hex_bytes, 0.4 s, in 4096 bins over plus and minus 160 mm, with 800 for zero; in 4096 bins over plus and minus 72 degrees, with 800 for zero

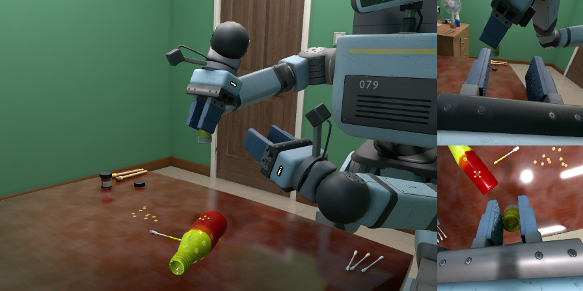R -30 121 717, -30 91 -28, -69 0 72, 23. L 82 133 643, -61 -34 71, 76 0 65, 47. Camera 326, 1 22 98, 100 -3 0

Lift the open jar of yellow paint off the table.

7705906AA8177FD7D8CC87768049AF800800800800
